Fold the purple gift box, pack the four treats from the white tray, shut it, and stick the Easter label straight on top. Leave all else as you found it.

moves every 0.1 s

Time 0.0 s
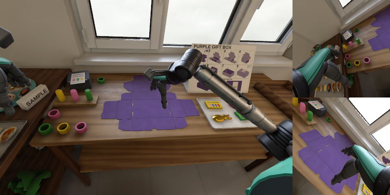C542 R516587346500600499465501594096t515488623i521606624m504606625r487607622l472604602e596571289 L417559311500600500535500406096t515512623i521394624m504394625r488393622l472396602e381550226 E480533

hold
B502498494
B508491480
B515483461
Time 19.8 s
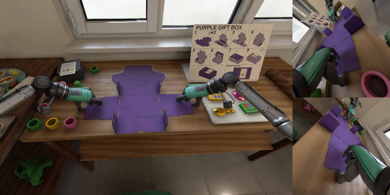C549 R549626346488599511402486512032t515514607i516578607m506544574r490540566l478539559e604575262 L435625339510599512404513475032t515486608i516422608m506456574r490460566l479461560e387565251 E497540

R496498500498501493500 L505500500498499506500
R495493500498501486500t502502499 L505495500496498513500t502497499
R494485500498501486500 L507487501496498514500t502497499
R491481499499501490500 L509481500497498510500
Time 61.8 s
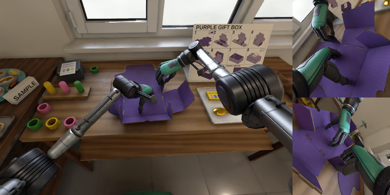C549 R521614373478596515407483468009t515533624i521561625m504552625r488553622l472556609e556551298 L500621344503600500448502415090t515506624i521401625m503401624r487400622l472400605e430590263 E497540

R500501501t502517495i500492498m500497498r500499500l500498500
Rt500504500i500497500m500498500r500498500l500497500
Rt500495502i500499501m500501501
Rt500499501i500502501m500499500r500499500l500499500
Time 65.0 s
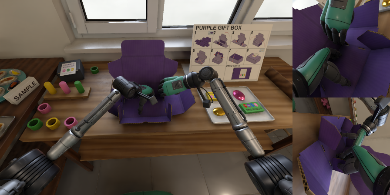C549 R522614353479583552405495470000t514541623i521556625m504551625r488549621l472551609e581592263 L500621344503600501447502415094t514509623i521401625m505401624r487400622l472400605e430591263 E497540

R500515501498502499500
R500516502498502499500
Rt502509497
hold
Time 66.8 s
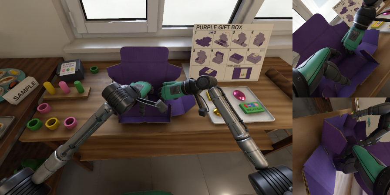C549 R522617349489583555402499483000t516542623i519555624m505551625r488549620l472551609e583594256 L502600328512597520473523406092t515507624i521399625m504399625r487400622l472400605e427596251 E497540

L522507470510486493500
L514517482510487494500
L505525496510487494500
L498526509510487494500e501505479
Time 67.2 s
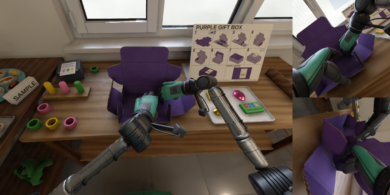C549 R522617349489583555402499483000t516542623i519555624m505551625r488549620l472551609e582594256 L508605321516592537494538408092t515507624i521399625m504399625r487400622l472400605e430602238 E497540

L496519515509487494500e504503488
L497503518506492496500
L499490519
L499484520501499500500
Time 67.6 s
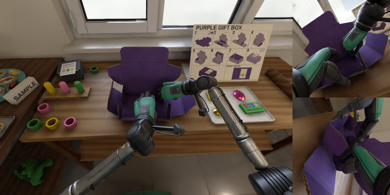C549 R522617349489583555402499483000t516542623i519555624m505551625r488549620l472551609e582594256 L507608327516587546507546411094t515509624i521400625m504399625r487400622l472400605e432603237 E497540

L499487519t501498501
R500506499503502499500t504531483i501480490r501497499 L499492516t501497501
R500506499507504498500 L499495514
R500507498510506498500 L499497512t501495501
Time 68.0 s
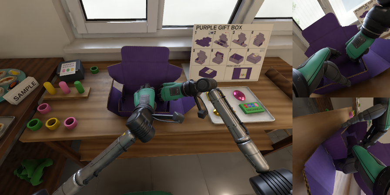C549 R522617349492580559401500485000t516542623i519555624m505551625r488549621l472551609e583595254 L506604334516587547507546412095t515510624i521400625m504399625r487400622l472400605e435602242 E497540

R499507498511506498500 L500498511
R499507498511505498500 L500499507t501494502e497497508
R499507498511505498500 L500499504t501493502e494496509
R499507498511505498500 L500500502t502492502
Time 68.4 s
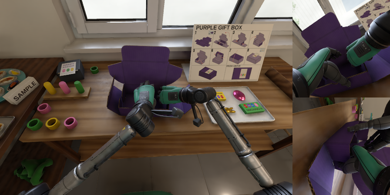C549 R522617349498570572400504493000t515542623i519555624m505552626r488549621l472551609e583598246 L506603336516587547507546412096t514510623i521400625m504399625r487400622l472400605e434601245 E497540

R499507498511506497500 Lt503491502
R499507498511506497500 L501500501t503491502
R499507498511505497500m501484490r501495497
R498507499511505498500e488508479 Lt503492502
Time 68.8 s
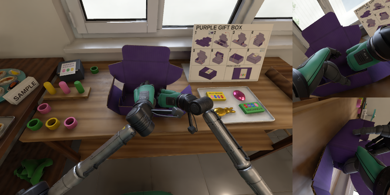C549 R522617349506558581400507502000t515542623i519554624m504552626r488550621l472551609e582600239 L506603337516587547507546412093t514508624i521400625m504399625r487400622l472400605e434600245 E497540

R498507499511505498500
R499507499508504498500i501482491m502485491 L500500501t504492502
L498498500
Rt505535479i501483492m502488493r500497498 L489488497501501497500
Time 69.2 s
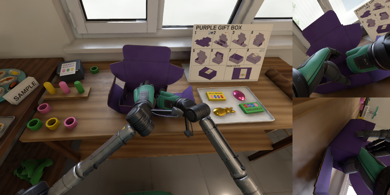C549 R522617349511551585401508508000t515542623i517554624m503551626r488549621l472551609e578602235 L505603337516587547507546412092t515507624i521400625m504399625r487400622l472400605e433600245 E497540

L477477493501502495500
L463470491501503493500
L454468490501503493500t500498500e456490487
L449469492501503493500t498504499e451485485
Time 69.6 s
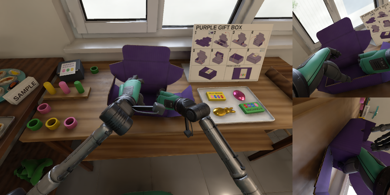C549 R522617349511551585401508508000t516542623i520555624m504552626r488550621l472551609e578602235 L493592333525584548508547412086t518500626i521400625m504399625r487400622l472400605e421598241 E497540

L447472493501503494500t497506499e450481482
L445478495501503494500e448476477
L443483497501502494500t499503499
L441491501501502493500
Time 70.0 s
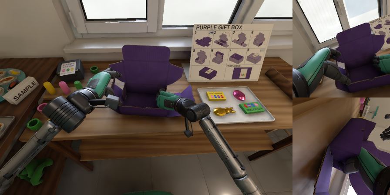C549 R522617349511551585401508508000t516542623i520555624m504552626r488550621l472551609e578602235 L471582331534581548509548413092t515506625i521400625m504399625r487400622l472400605e400589232 E497540

L441498503501503493500
L446508505501503493500
Rt505534480i500482491m501487492r501496498 L453515507501502494500
L463522508501502494500
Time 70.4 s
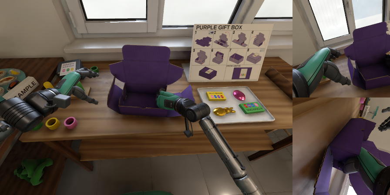C549 R522617349511551585401508508000t515542623i519555624m503552626r488550621l472551609e578602235 L450584332543577548510549413092t515507624i521400625m504399625r487400622l472400605e385574218 E497540

L472524508502502494500
L485516506501501496500
L495507503
L500501501500500500500
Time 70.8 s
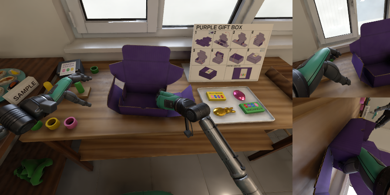C549 R522617349511551585401508508000t515542623i517555624m501551626r488550621l472551609e578602235 L442590334548573548511549414092t515507624i521400625m504399625r487400622l472400605e383570215 E497540

hold
hold
hold
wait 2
L502500499
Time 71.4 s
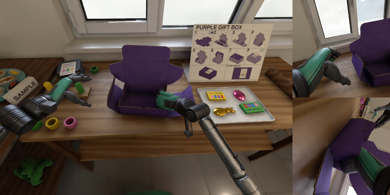C549 R522617349511551585401509508000t515542623i517555624m501551626r488550621l472551609e578602235 L442590334548573548511550414092t515507624i521400625m504399625r487400622l472400605e382570215 E497540

hold
hold
hold
hold
Le505507498
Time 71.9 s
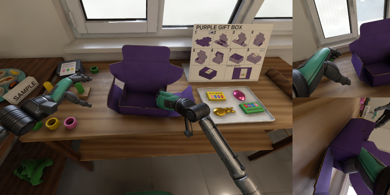C549 R522617349511551585401509508000t515542623i517555624m501551626r488550621l472551609e578602235 L443590334548573548511550414092t515507624i521400625m504399625r487400622l472400605e383570215 E497540

Ri502482492m504486492 Le512518495
Le519526493
L500500501e523529493
Rt503535480i494481490m503487492 L500499501e527530494
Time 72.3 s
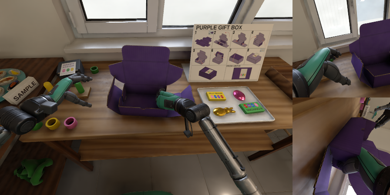C549 R522616349511550586401508508000t518540623i527553624m503550625r488549620l472551609e578602234 L443590334548573548511549414092t515507624i521400625m504399625r487400622l472400605e389579213 E497540

Le531531495
Le535532496
Le539531498
Le543530501
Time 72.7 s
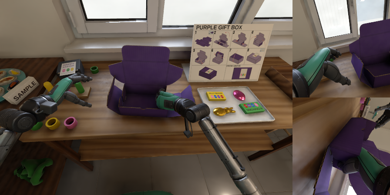C549 R522617348511551585401509508000t516541623i522554624m501551626r488549620l472551609e578602234 L443590334549573548511549414092t515507624i521400625m504399625r487400622l472400605e403592211 E497540

L501499501e547527503
Le547524505
Rm504486491 Le532514505
hold
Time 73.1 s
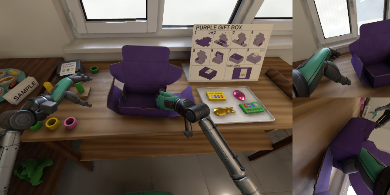C549 R522617349511551585401509508000t517541623i522554624m502551626r488549621l472551609e578602234 L443590334549573548510549414092t515507624i521400625m504399625r487400622l472400605e420601213 E497540

hold
hold
Rt503535479m502487492
Lt500498500i500501500m500501500l500501501
L503505510501502497500t500492500i500507500m500507500r500506500l500504502
